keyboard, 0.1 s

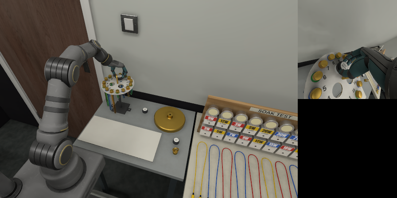R -156 617 829, 2 100 1, 98 -2 22, 23, tips 14 21 104, 20 57 106, 6 56 105. Base. Camera 847, 1 69 72, 100 -1 0

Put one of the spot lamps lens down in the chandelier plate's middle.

> f1 x15
